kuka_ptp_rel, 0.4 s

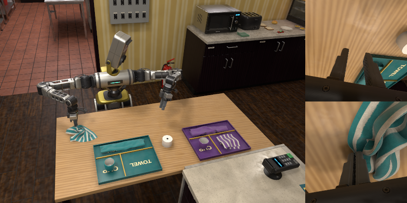R joints 110 83 -105 127 -86 92 -40, 327 -330 21, 1 0 -100, 99 -10 1, 2. L joints 108 70 -86 106 109 -88 -49, 433 279 146, 21 -30 -93, 98 7 20, 28. Torso joints 290. Base. Camera 1707 -229 1178, -77 26 -58, 29 95 4

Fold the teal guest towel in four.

R: PTP_REL {A1 0.88, A2 -0.23, A3 1.13, A4 -0.02, A5 1.30, A6 1.49, A7 0.29}
R: GRIP(2.9)
L: PTP_REL {A1 -0.13, A2 0.03, A3 0.37, A4 -0.55, A5 1.15, A6 0.01, A7 -0.38}
